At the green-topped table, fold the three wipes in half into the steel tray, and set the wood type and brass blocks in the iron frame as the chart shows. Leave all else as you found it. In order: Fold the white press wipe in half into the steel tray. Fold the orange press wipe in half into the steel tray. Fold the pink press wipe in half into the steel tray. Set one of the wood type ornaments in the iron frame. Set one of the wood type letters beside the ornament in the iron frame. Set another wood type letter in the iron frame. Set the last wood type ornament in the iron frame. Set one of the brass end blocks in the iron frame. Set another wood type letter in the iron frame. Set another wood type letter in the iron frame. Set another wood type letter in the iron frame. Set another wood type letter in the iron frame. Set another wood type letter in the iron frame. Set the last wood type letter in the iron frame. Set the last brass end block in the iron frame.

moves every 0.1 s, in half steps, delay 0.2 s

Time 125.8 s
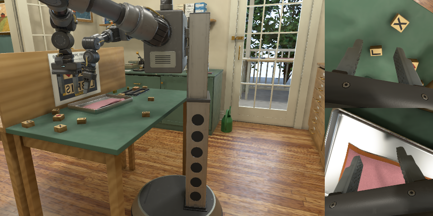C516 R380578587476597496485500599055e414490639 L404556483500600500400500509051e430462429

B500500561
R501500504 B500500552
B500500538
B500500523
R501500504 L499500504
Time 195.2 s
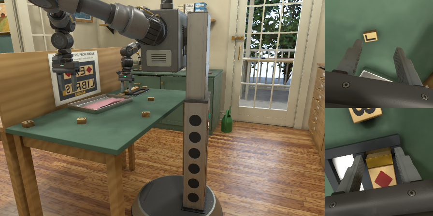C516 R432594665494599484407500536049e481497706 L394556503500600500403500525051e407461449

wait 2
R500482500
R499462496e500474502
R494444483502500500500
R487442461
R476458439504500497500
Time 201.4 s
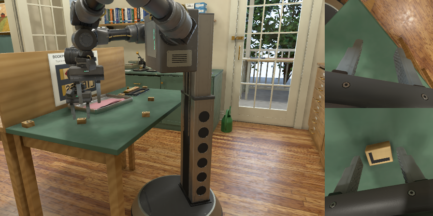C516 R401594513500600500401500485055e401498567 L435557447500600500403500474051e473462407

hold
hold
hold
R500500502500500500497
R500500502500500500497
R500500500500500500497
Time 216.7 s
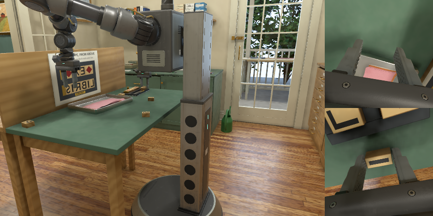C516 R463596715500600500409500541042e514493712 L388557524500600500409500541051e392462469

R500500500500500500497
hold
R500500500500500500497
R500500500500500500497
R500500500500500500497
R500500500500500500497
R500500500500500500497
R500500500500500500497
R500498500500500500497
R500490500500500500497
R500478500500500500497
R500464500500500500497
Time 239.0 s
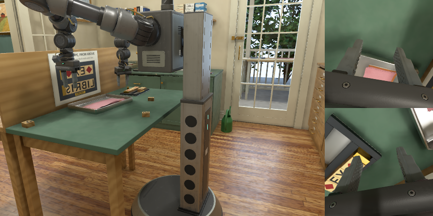C516 R429578649490598514419500441055e463480685 L388557524500600500409500541051e392462469

hold
R500500500
hold
B500500503
B500500511
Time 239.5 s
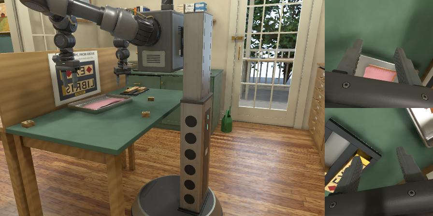C516 R429578649490598514417500444055e463481684 L388557524500600500409500541051e392462469

B500500525
R500500498 B500500539
L499500494 B500500551
B500500561
R499498496 L501500496 B500500568
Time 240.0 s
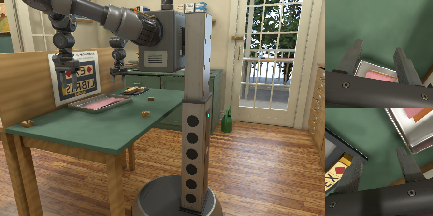C516 R419578640489598513424500435055e450481678 L391556511500600500405500532051e401462456

B500500576
B500500580
R500500498 B500500581
L502500498 B500500579
R500500500 B500500576
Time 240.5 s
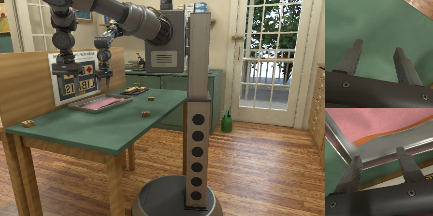C516 R401578613486598510441500419055e425481661 L405557482500600500400500508051e424462434

B500500571
B500500563
B500500555
R500500502 L498500502 B500500543
B500500530
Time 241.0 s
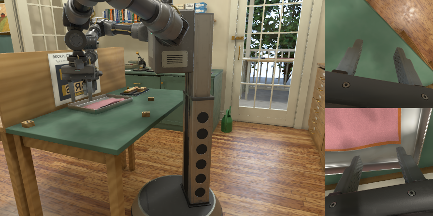C516 R390578581484598506463500407055e400481632 L427557455500600500401500483051e458462413

R501500504 B500500516
R501500506 L497498504
B500500501
B500500502
B500500504
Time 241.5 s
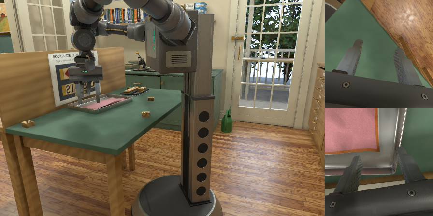C516 R388578572483598505471500404055e393481621 L434556449500600500403500475051e471462408

B500500506
B500500508
B500500509
B500500511
B500500512
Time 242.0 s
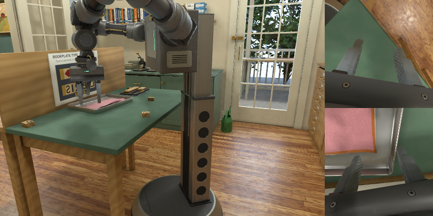C516 R388578569483598505473500404055e391481618 L436557447500600500404500473051e475462407

B500500513
B500500514
B500500516
B500500517
B500500517
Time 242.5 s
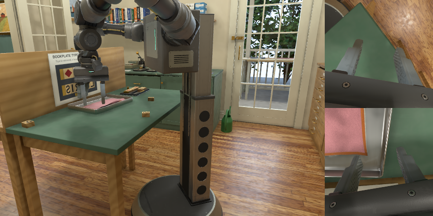C516 R387578562483598504477500403055e388481612 L441557443500600500405500469051e482462405

B500500517
B500500518
B500500519
B500500519
B500500518
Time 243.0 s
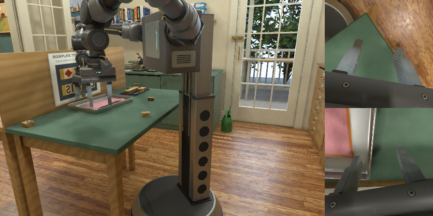C516 R386578554483598503484500401055e385481603 L448557438500600500407500463051e491462403

B500500518
B500500518
B500500518
B500500518
B500500517
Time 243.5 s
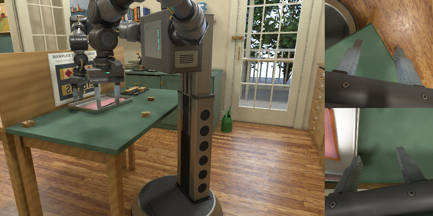C516 R387578545483598502490500400055e382481594 L456557434500600500410500457051e501462401

B500500516
B500500515
B500500515
B500500513
B500500512
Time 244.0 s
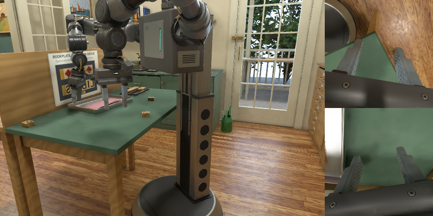C516 R387578538483598501496500400055e379481586 L463557430500600500413500451051e510462400

B500500510
B500500509
B500500508
B500500507
B500500505
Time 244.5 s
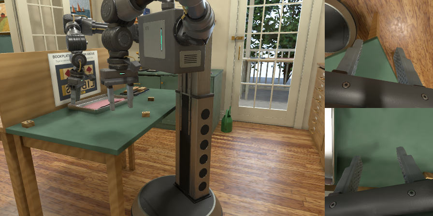C516 R388578533482598500500500400055e378481581 L467557428500600500414500448051e515462400

hold
hold
hold
hold
hold
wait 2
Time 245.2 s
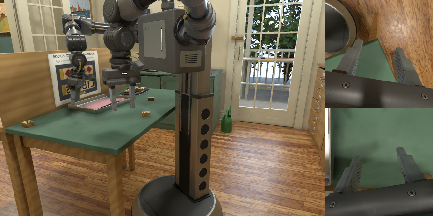C516 R388578532482598500500500400055e378481580 L468557428500600500415500448051e517462400

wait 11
R487502492500504502500
R474504483501510504500
R456508472501516506500
R443510463501520508500
R434510458501522508500
R434510456499524510500
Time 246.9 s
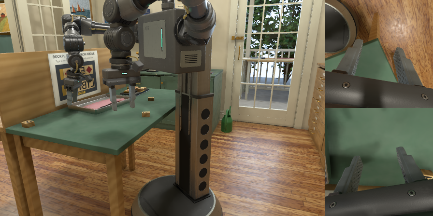C516 R382579528480598502493500400055e379482576 L468556428500600500415500448051e516462400

R434508458499524510500
R436510458501524510500
R436510458503524510500
R436510458503522510500
R434508458501522510500
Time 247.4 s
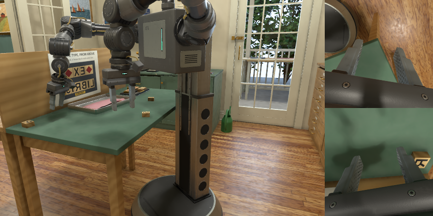C516 R366581518474596508473500404055e382486564 L468556428500600500415500448051e516462400

R434510458501522510500
R434510458503524510500
R436510460505522509500
R447508467503518508500
R462506475501514506500
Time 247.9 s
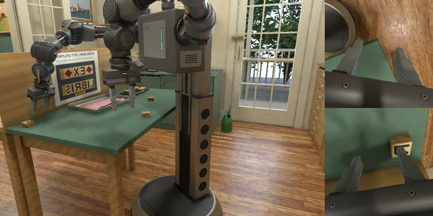C516 R350584508470594516455501411055e392494546 L468556428500600499415500448051e516462400

R478502487501508504500
R491500493
hold
hold
R500500500
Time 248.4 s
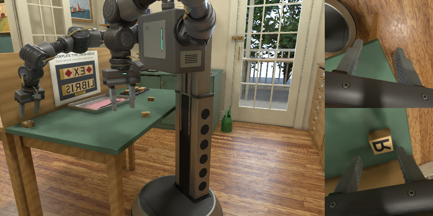C516 R343585504469593520448500415055e400501536 L468557428500600500415500448051e516462400

R498502500
R498508500
R496516501500498500500
R494524499500496500500
R490528499500496500500
R492530499500496500500
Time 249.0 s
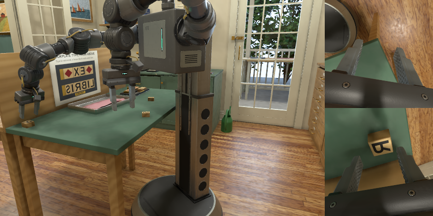C516 R343587503468593519448500414055e401504535 L468557428500600500415500448051e516462400

R490526503e511524494
R493524505e510522497
R491520505e512524496
R492516503e513524494
R496510501e510516497
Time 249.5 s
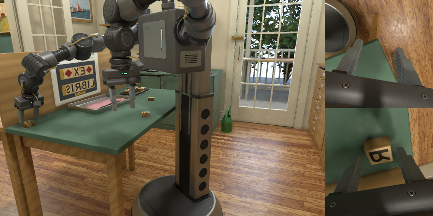C516 R341593504468593519450500413055e405511532 L468556428500600500415500448051e516462400

Re504506499
hold
hold
hold
R500500502500500500497
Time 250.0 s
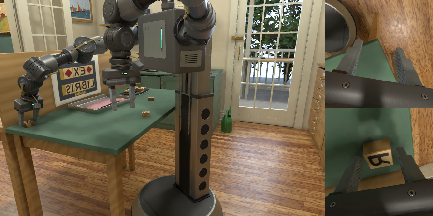C516 R340595504468593519450500413055e406513532 L468557428500600500415500448051e516462400

R500500500500500500497
hold
R500500500500500500497
hold
R500500502500500500497
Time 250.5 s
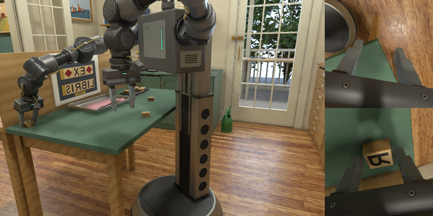C516 R340595504468593519450500413049e406513532 L468557428500600500415500448051e516462400

hold
R500500500500500500497
hold
R500500500500500500497
hold
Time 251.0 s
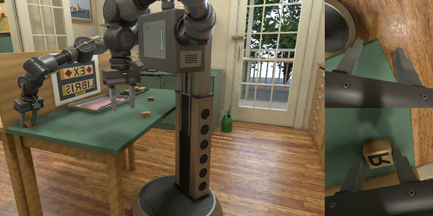C516 R340595504468593519450500413043e406513532 L468557428500600500415500448051e516462400

R500500500500500500497
hold
R500500500500500500497
R500500500500500500497
R500500500500500500497
R500500500500500500497
R500500500500500500497
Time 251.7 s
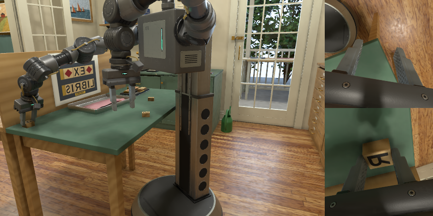C516 R340595504468593519450500413039e406513532 L468557428500600500415500448051e516462400

R500500500500500500497
R500500500500500500497
R500500502500500500497
R500500502500500500497
R500500502500500500497
R500500500500500500497
R500500500500500500497
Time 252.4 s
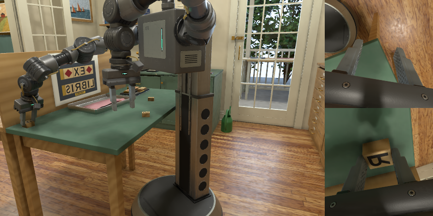C516 R340595504468593519450500413039e406513532 L468557428500600500415500448051e516462400

R500500500500500500497
R500500500500500500497
R500500500500500500497
R500500500500500500497
hold
R502496500e496492503
R504488499500498502500e491486507
R511478505500494500500e463468527
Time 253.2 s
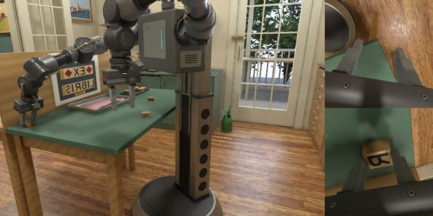C516 R340595504468593519450500413039e406513532 L468556428500600500415500448051e516462400

R515462504500490500500e438444553
R519454506500482498500e425430575
R526460511500470500500e427434584
R531474518500464498500e439444585
R531482520500460498500e449460584
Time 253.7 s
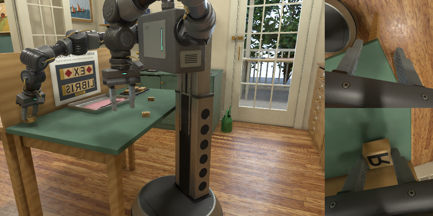C516 R344587505465593515461500408039e393501544 L468557428500600500415500448051e517462400

R529490522500460498500e459472572
R527494523500460500500e464476565
R527492523500460500500
R529494522500460498500
R529494524500460498500
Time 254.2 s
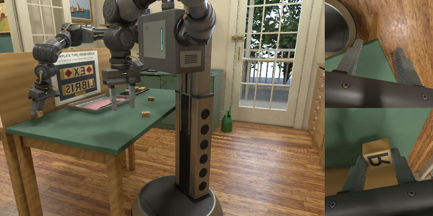C516 R350584510462592502494500400039e383492562 L468556428500600500415500448051e516462400

R529492522500460498500e480490559
R529494522500460500500e482498561
R529494522500460500500e485492556
R529494522500460500500e487490552
R529494522500460500500
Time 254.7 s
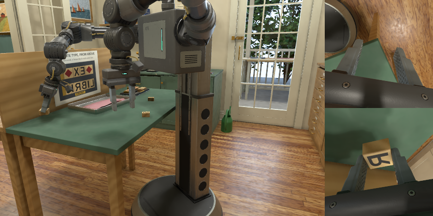C516 R358583515464593489528500404039e378490576 L468556428500600500415500448051e517462400

R529492520500460500500
R529492522500460498500
R529492522500460498500
R529492522500460500500
R527494521500464500500
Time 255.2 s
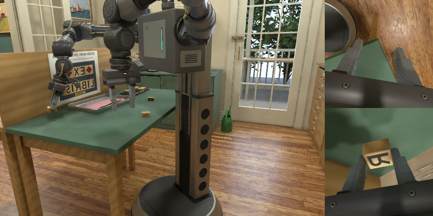C516 R365581520470593478558500419039e376488589 L468557428500600500415500448051e516462400

R522496515500470500500
R515498510500482498500
R507498505500492500500
hold
hold
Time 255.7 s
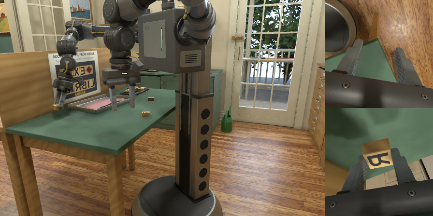C516 R369580524475593472574500433039e376487597 L468556428500600500415500448051e516462400

hold
R500500500500500500497 B496500497
R500500500500500500497 B483500487
R502498502500500500497 B467501475
R507494509500500500497 B457501467
R508492511498500500497 L508492511 B457501468
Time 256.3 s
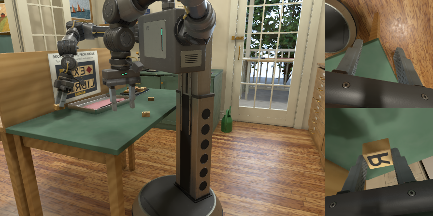C516 R372581528475593473573500431039e383487605 L468557430500600500414500449051e517462404

B466501475
L495504495 B482500486
R490508489 B494500492
L493508491 B499500487
R497502496502500500497 B496500473
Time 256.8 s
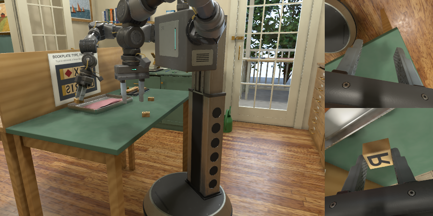C516 R386579551472592474566499425039e399487623 L474556445499600499410499457051e518462411

R505496507500500500497 L505494507 B493500461
R506496511498500502497 L503492510 B491501450
B490501440
R498502500500500500500 B488501432
B487501428
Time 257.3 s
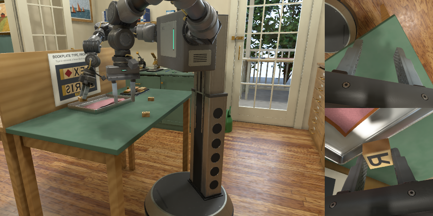C516 R388579571469592478557500417039e413487644 L462556454500600500405499469051e499462417

R502498502 B486501422
L503496504 B486501419
R503498504 B486501418
B486501418
B486501422
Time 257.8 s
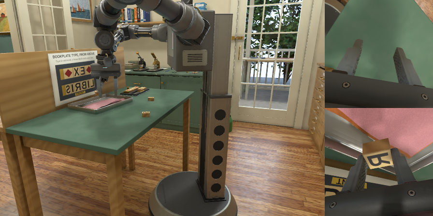C516 R403580613464593488532500405039e448487677 L442556480500600500400500496051e467462435

B486501426
B487501432
L504500499 B489501440
B491501449
R498500498 B493501460
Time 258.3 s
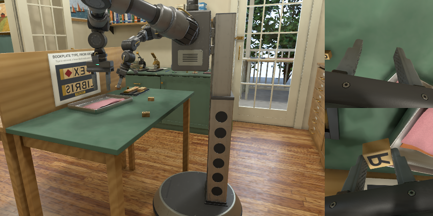C516 R425580646462593497508500400039e480487695 L431556508500600500402500520051e447462455

R497500496500500500497 L497500496 B495501471
R497500496500500500497 L499500496 B497500483
R497500496500500500497 L501500496
hold
R498500498502500498497
